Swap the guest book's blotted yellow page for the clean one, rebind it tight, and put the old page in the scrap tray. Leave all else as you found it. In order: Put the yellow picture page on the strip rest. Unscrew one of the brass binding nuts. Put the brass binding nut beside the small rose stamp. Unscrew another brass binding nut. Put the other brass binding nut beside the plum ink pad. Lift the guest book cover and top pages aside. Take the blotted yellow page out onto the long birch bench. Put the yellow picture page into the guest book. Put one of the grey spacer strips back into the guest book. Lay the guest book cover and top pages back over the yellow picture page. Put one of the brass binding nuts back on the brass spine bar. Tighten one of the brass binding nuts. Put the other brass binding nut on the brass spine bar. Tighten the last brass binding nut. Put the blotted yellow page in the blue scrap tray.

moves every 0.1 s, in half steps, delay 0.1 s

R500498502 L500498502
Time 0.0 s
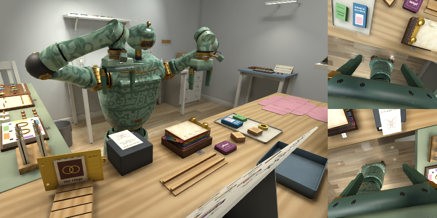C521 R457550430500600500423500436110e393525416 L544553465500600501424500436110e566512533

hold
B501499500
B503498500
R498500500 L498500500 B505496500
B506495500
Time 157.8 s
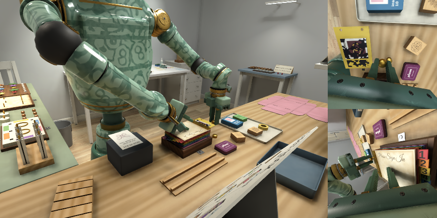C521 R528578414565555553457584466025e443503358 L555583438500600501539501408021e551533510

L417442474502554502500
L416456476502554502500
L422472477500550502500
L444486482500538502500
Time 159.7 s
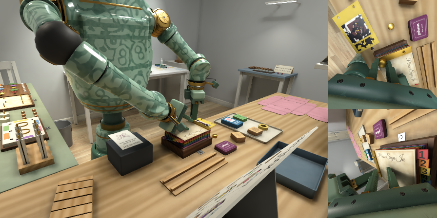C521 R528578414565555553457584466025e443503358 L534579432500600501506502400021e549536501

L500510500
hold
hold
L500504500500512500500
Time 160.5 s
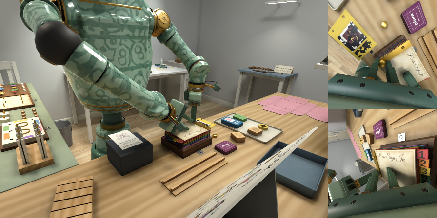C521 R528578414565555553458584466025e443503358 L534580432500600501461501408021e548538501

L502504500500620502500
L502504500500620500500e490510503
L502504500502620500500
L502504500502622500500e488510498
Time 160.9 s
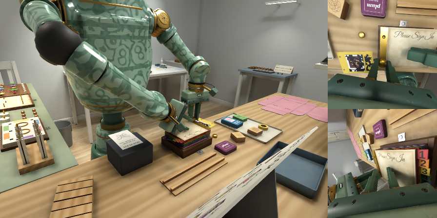C521 R528578414565555553458584466025e443503358 L534580432500600501404500473021e546539501

L502504500500622502500
L502504500500620502500e488512500
L502502498502620500500
L502502498502622500500e488512496
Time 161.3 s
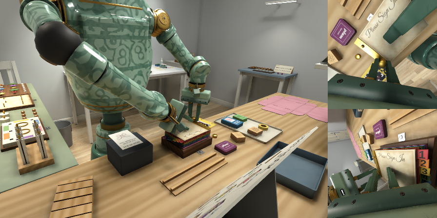C521 R528578414565555553458584466025e443503358 L535580432500600501419499559021e545541501

L502502498500620500500
L502502498500620502500e486512500
L502502498502620502500
L500502498500620500500
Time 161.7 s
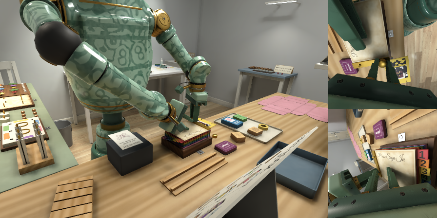C521 R528578414565555553458584466025e443503358 L535580432499600501485499599021e543542501

L500502498500620500500e504496501
L500502498500620500500
L500502498500620502500e492506499
L500502498502620502500
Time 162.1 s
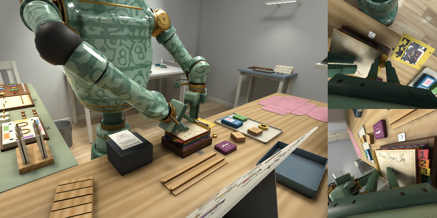C521 R528578414565555553457584466025e443503358 L535580432500600501575499566021e542543501

L500502498500620500500e504496499
L500502498500622500500
L500502498500620502500e494504499
L498502498502620502500
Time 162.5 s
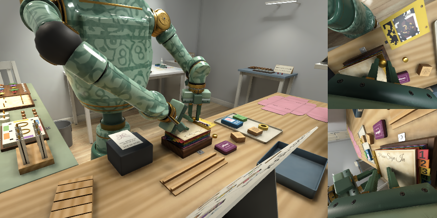C521 R528578414565555553457584466025e443503358 L534580432500600501598500482021e542542501

L498502500500612500500e486512498
L500502498500572502500
hold
L500502498
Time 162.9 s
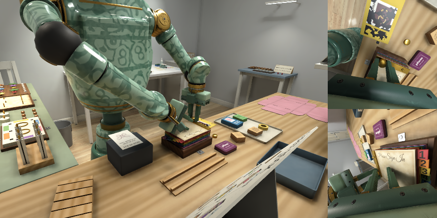C521 R528578414565555553458584466025e443503358 L534580432500600502576501434021e541544500

hold
L500502498500500500512
L500502498500490500500
L500502498500472500500
L500500500498434500500e502496502
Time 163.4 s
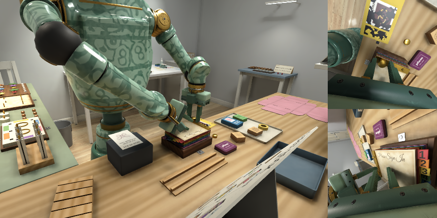C521 R528578414565555553457584466025e443503358 L534581431500600502579501439033e542543500

L500498502498400498500
L500498502500386498500e508492501
L502500500500382500500
L502500500500382500500e510494501
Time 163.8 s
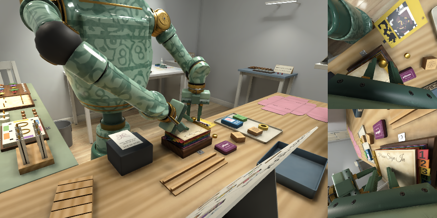C521 R528578414565555553457584466025e443503358 L534581431500600501600500508033e543542501

L500500502500382498500
L500498502498380498500e508492501
L500498500498380498500
L500500500500382500500e506494501
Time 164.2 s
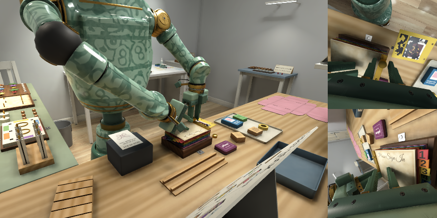C521 R528578414565555553457584466025e443503358 L534581432500600501564499577033e545540501

L502500500500382500500
L500500500500382498500e506494501
L500500500500382498500
L500500500500382500500e506494501
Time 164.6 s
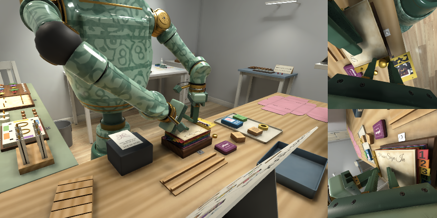C521 R528578414565555553457584466025e443503358 L534581432500600502470499595033e547538501

L500500502498380500500
L500500502500382498500
L500498500500382498500e506496497
L500498500500382498500
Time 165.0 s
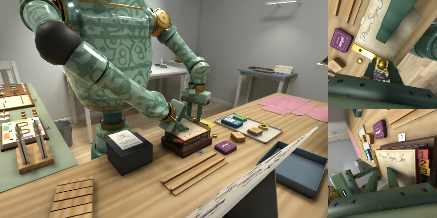C521 R528578414565555553457584466025e443503358 L535581432500600502407500536033e548537501

L498500500498382500500e504496501
L500500500498380500500
L500500500500380500500e504494501
L502498500500382498500
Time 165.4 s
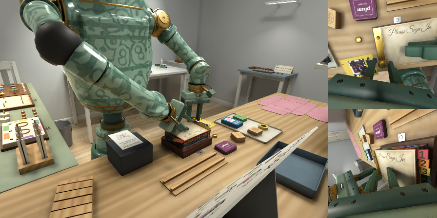C521 R528578414565555553457584466025e443503358 L534581432500600501414501449033e550535501

L500500500500382498500e504496501
L500500500498382500500
L500500500498390500500
L500498500500430500500e502498500
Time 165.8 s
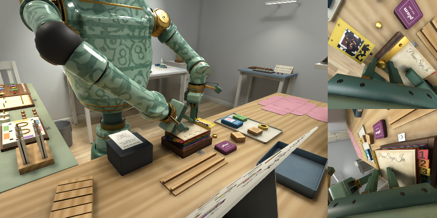C521 R528578414565555553457584466025e443503358 L535581432500600501474501403033e550534501

hold
hold
hold
L500500500500512500467
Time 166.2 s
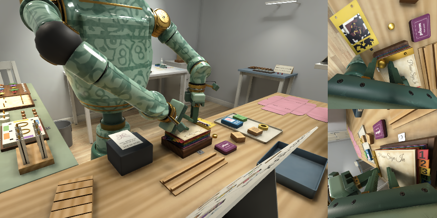C521 R528578414565555553457584466025e443503358 L535581432499600502505502400033e551534501

L500500500500530500500
L500500500500566500500
L500500500500600500500e494508499
L500500500500614500500
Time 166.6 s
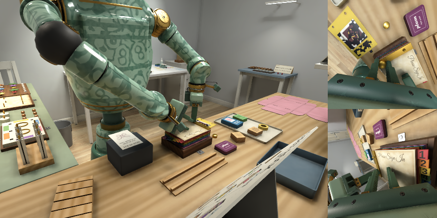C521 R528578414565555553457584466025e443503358 L535581432500600501469501405021e550535501

L500500500500618502500
L500500500502620502500e494506499
L500498500502618502500
L500498500500618502500e492508501
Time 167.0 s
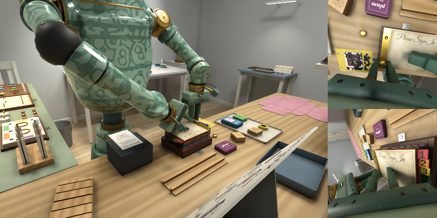C521 R528578414565555553457584466025e443503358 L534581432500600502407500464021e549536501

L500498500500618502500
L500498500500620500500e494508499
L500498500500620500500
L500498500502618502500e492506499
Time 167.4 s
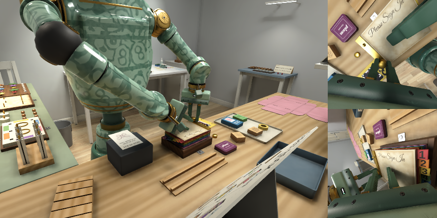C521 R528578414565555553457584466025e443503358 L534581432500600501414499551021e548538501

L500498500502618502500
L500498500500620502500
L500500500500620502500e492508501
L500498500500618500500
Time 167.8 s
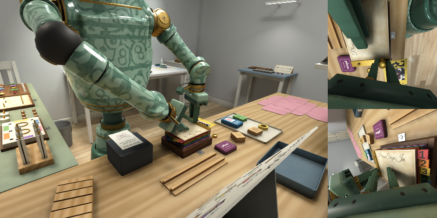C521 R528578414565555553457584466025e443503358 L534581432500600501486499599021e546539501

L500498500500618500500e492510499
L500498500502618500500
L500498498502620502500e490508497
L500498498500620502500
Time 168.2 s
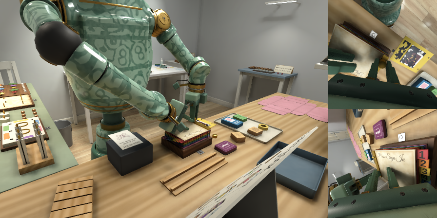C521 R528578414565555553457584466025e443503358 L534581432500600502568499573021e544541501

L500498498500618502500e490510501
L500498498500618502500
L500498498500620502500e490510499
L500498498500620502500
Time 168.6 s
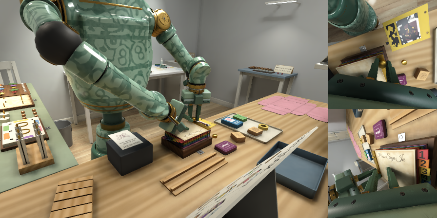C521 R528578414565555553457584466025e443503358 L534581432500600502600500492021e542543501

L500498498500610502500
L500498498500568502500e490506499
L500498498500524500500
R498504502 L500498498500504500500
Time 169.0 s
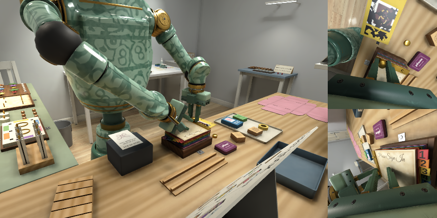C521 R528578414565555553457584466025e443502358 L535581432500600502575501434021e540544501

hold
L500498498500498500512
L500498498500488500500
L500500500500470500500
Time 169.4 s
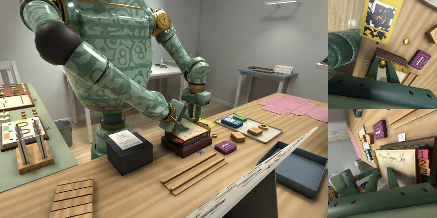C521 R528578414565555553458584466025e443503358 L535581432500600502575501434033e541544500

L500500502500434500500
L500500502498400500500e508494501
L500500500498384500500
L498500500500380500500e508494501
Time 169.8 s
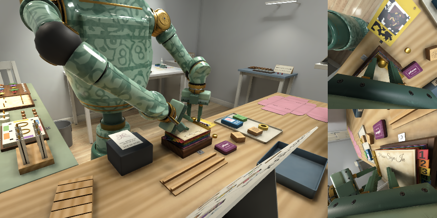C521 R528578414565555553458584466025e443503358 L535581432500600501599500485033e543542501

L500498500500380498500
L500498500500382498500e508492501
L500500502498382498500
L498500502498382500500e508494501
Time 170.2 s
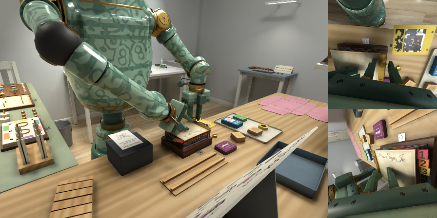C521 R528578414565554553458584466025e443503358 L535581432500600501573499568033e545540501

L500500500500382500500
L500500500500380500500e508494499
L500498500500380498500
L500498502500382498500e504494499
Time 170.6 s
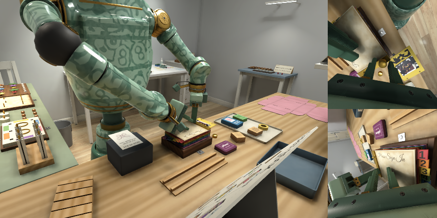C521 R528578414565554553458584466025e443503358 L535581432500600501492499600033e547539501

L500500500500382498500
L498500500498382500500
L500500500498380500500e506494501
L500498500500380500500
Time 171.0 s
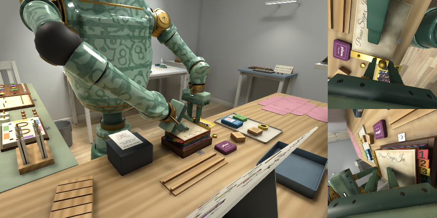C521 R528578414565554553458584466025e443503358 L534581432500600501417499556033e548537501

L500500500500382498500e504496499
L500500500500382498500
L500500502500382500500e504496501
L500498500498382500500
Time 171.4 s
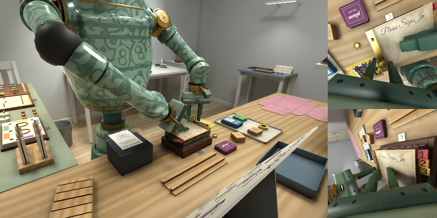C521 R528578414565554553458584466025e443503358 L534581432500600502405501470033e549536501

L500498500498380498500e504496501
L500498500500380498500
L500500502500382500500
L500500500498390500500e504496503
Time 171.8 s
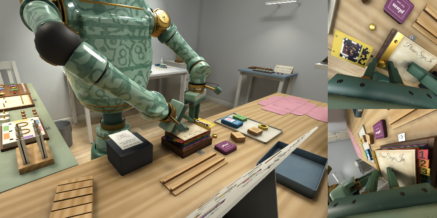C521 R528578414565554553458584466025e443503358 L534581432500600502464502407033e551534501

L500500500498432500500
L500500500500476500500
hold
hold
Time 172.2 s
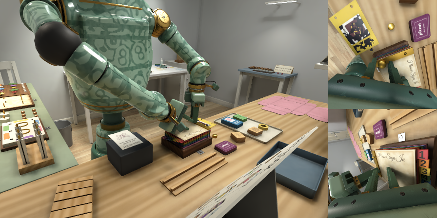C521 R528578414565555553458584466025e443503358 L535581432500600501505501400033e551534501

L498498502500512500467
L498498502500530500500
L500500500500566500500e496506499
L500500500500600500500
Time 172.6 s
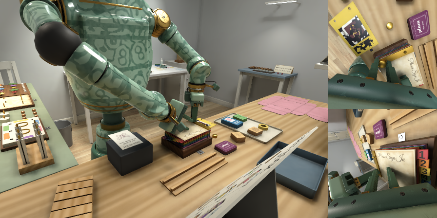C521 R528578414565555553458584466025e443503358 L534581432500600501488501401021e551534501

L500500500500616502500e492506499
L500500500502618502500
L500500500502618500500e492506497
L500500500500618500500
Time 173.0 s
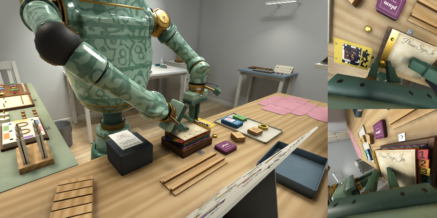C521 R528578414565555553458584466025e443503358 L534581432500600501417501444021e549536501

L500500498500620502500e494508499
L500500500502620502500
L500500500500618500500e492508499
L500500498500618502500
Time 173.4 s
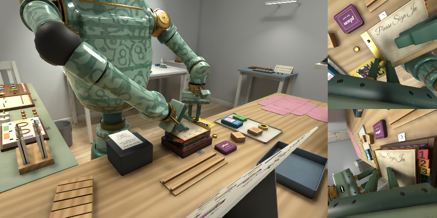C521 R528578414565555553458584466025e443503358 L534581432500600502405499530021e548537501

L500500498500620502500e492508499
L500500500500620502500
L500498500500618500500e492508499
L500498500502618500500
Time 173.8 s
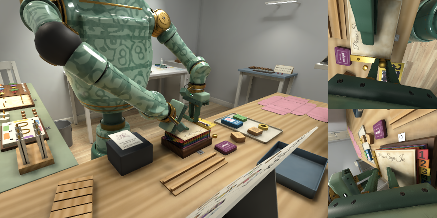C521 R528578414565555553458584466025e443503358 L534581432500600501464499593021e547539501

L500498500502620500500e490508497
L500498498500620502500
L500498498500618502500e490508499
L500498500500618502500
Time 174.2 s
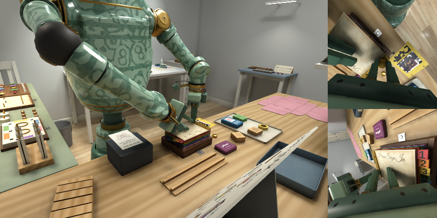C521 R528578414565555553458584466025e443503358 L534581432500600501551499586021e545540501

L500498500500620500500e492508499
L500498500500620500500
L500498498500618502500e490510499
L500498498502618502500
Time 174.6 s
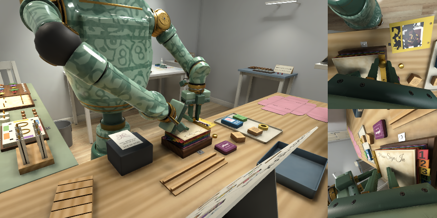C521 R528578414565554553458584466025e443503358 L534581432500600501599500514021e543542501

L500498498502620502500e488508498
L500498498500610502500
L500498500500568500500
L500498500500524500500
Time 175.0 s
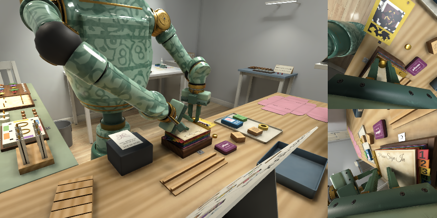C521 R528578414565555553458584466025e443503358 L534581432500600502578501437021e541543501

hold
hold
L500498498500500500500
hold
L500498498500494500512
